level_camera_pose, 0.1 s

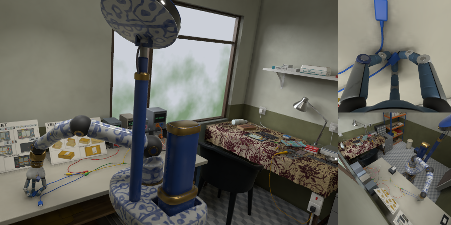R -632 803 1149, -7 99 -15, -100 -8 -4, 21, tips 0 -19 145, 16 10 145, -16 10 145. Base. Camera 818, 2 26 97, 100 -9 0
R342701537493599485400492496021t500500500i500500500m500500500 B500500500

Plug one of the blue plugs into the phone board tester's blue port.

R342701538486595472401485498006t500503499i496497498m504497498
